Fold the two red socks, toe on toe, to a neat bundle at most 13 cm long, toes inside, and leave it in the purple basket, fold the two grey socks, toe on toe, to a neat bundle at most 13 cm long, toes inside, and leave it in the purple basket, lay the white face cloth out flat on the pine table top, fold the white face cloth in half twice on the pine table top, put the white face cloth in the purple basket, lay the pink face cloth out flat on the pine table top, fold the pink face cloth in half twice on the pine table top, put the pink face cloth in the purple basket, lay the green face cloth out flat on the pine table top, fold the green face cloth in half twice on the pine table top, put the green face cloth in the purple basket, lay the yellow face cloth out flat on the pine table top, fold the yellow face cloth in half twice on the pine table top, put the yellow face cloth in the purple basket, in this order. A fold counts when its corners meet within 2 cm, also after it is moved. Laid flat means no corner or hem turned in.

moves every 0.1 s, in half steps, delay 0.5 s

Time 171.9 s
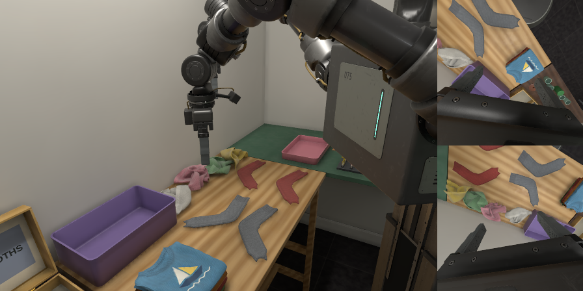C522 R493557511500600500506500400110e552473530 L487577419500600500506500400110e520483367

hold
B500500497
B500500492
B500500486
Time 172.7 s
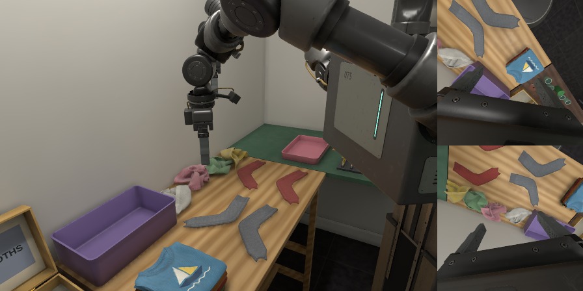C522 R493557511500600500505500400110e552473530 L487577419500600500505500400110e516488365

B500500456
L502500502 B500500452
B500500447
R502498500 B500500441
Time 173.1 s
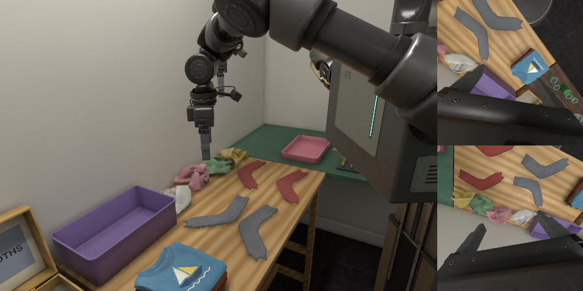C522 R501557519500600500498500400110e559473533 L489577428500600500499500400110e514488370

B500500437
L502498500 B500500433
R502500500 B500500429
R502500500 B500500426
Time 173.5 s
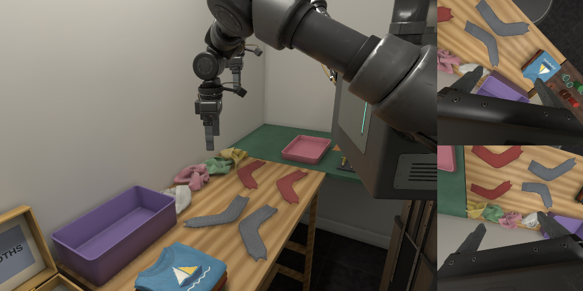C522 R518557532500600500485500401110e577473539 L493577444500600500485500401110e511488383

B500500422
B500500421
B500500418
B500500417
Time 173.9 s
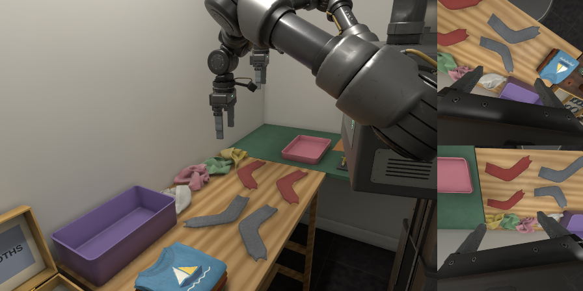C522 R545557547500600500466500406110e603473542 L504577465500600500466500406110e509488401

R502498498 B500500415
B500500415
B500500414
B500500414
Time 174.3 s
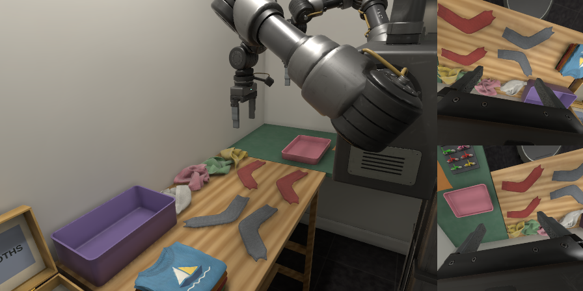C522 R581557558500600500445500416110e636473539 L521577488500600500445500416110e511488424

B500500413
B500500415
B500500417
B500500419
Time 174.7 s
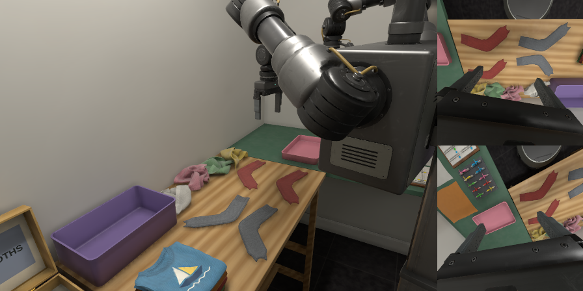C522 R622557560500600500426500433110e669473528 L546577507500600500426500433110e520488448

B500500422
B500500424
B500500426
B500500429
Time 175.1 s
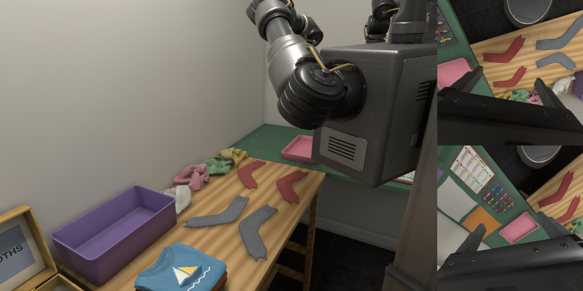C522 R662557551500600500411500454110e700473508 L575577519500600500411500454110e535488469

R498500500 B500500434
B500500439
B500500443
B500500448
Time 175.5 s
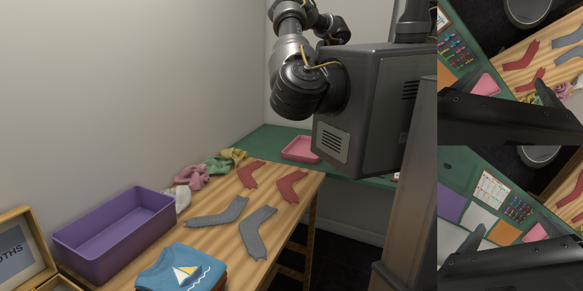C522 R695557534500600500403500476110e722473483 L603577524500600500403500476110e553488484

B500500454
L498500500 B500500459
B500500464
R498498502 B500500469
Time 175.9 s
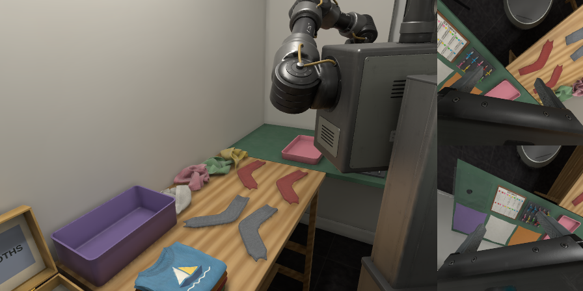C522 R719557515500600500400500496110e736473458 L627577522500600500400500496110e571488493

B500500475
R496500502 L496500502 B500500481
B500500488
R496500502 B500500494
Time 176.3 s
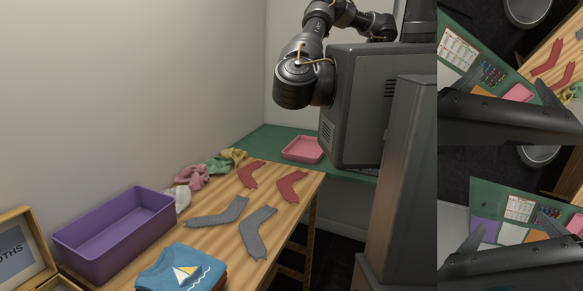C522 R734557498500600500400500510110e743473439 L643577518500600500400500509110e584488498

B505500498
B516500500
B531500501
B545500500
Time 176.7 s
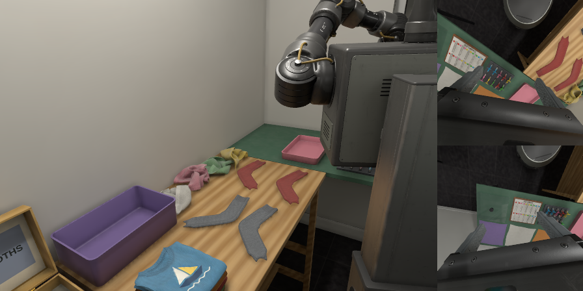C522 R740557490500600500401500516110e745473429 L651577516500600500401500516110e592488500

B554500500
B556500500
B554500500
B546500500
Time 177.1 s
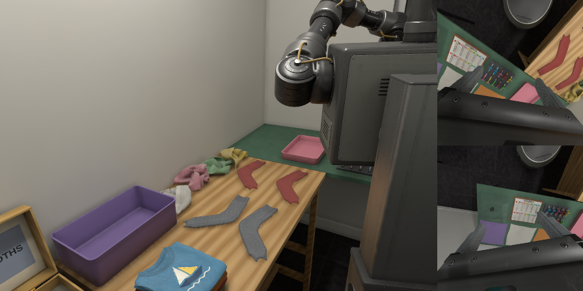C522 R740556492500600501401500517110e746473430 L652576518500600501401500517110e593488503

B533500500
B517500500
B504500503
B499500512
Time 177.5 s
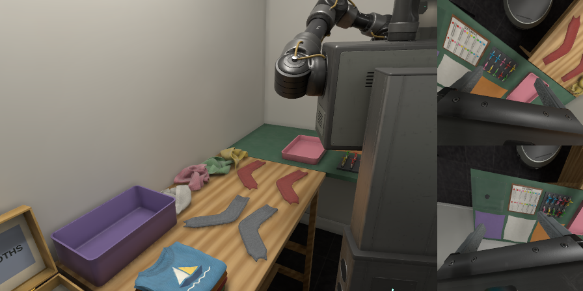C522 R745557517500600500401500517110e750473451 L657577543500600499401500517110e597488524

B499500524
R496498502 L496500502 B500500537
R496502512 L494504510 B500500547
B500500557
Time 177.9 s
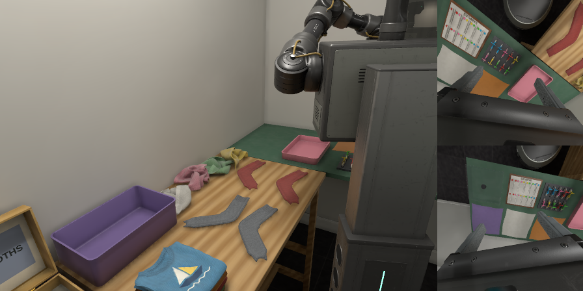C522 R747557529500600500401500517110e752473466 L659577556500600499401500517110e599488538

B500500564
R496496496 B500500571
B500500575
L498498498 B500500578
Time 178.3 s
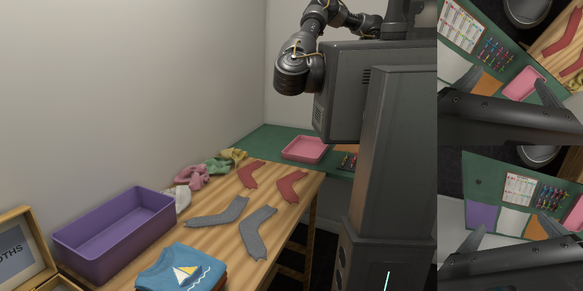C522 R739557537500600501400500509110e750473474 L649577556500600500400500509110e593488537

B500500577
L498500502 B500500577
B500500573
B500500569
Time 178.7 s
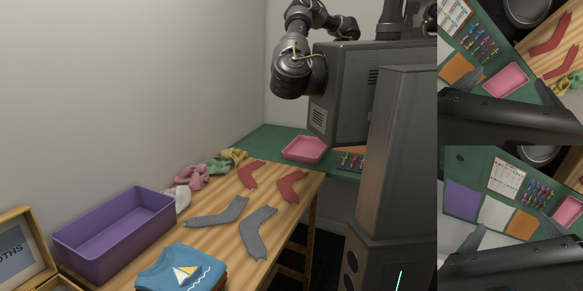C522 R717557561500600500401500489110e741473500 L625577562500600500401500489110e575488531

B500500561
B500500553
B500500543
R504500500 L504500502 B500500532
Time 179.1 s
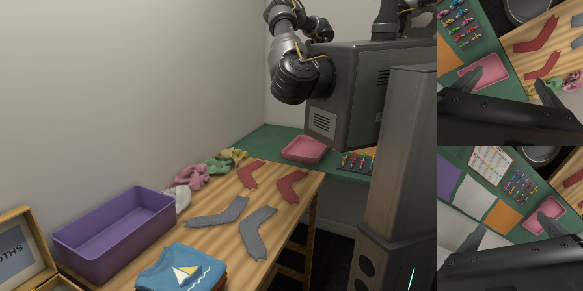C522 R686557582500600500406500466110e724473528 L596577561500600500406500466110e555488520

L504500500 B500500520
R504500498
R506500498 L504500498
L504498500
